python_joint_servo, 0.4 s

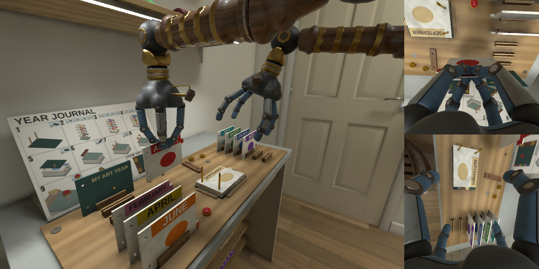R joints 17 -14 -27 108 2 -75 46, 520 -86 1009, 31 18 -93, 76 -64 13, 178, tips 0 -99 179, 99 0 179, 0 99 179, -99 0 179. L joints -21 18 20 73 -6 -90 -40, 660 163 980, -1 -1 -100, -73 68 0, 5, tips 0 12 178, 11 1 178, -1 -13 178, -12 -1 178. Torso joints 742. Base. Camera 249 504 1168, 59 -75 -30, -79 -61 -1
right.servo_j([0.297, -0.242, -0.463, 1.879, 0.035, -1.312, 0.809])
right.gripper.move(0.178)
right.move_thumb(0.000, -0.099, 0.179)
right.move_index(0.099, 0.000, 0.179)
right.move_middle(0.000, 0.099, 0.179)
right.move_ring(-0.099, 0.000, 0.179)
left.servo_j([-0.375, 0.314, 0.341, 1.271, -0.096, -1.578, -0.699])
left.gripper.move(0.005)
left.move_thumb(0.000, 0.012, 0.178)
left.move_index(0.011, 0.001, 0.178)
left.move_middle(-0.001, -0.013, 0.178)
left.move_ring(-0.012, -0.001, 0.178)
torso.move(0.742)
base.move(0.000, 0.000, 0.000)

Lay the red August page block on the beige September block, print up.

right.servo_j([0.239, -0.330, -0.283, 1.864, 0.386, -1.044, 0.220])
right.move_ring(-0.098, 0.000, 0.179)
left.servo_j([-0.493, 0.376, 0.451, 1.223, -0.003, -1.738, -0.315])
left.gripper.move(0.000)
left.move_thumb(0.000, 0.000, 0.170)
left.move_index(-0.009, -0.001, 0.165)
left.move_middle(0.002, 0.005, 0.167)
left.move_ring(0.007, 0.001, 0.166)
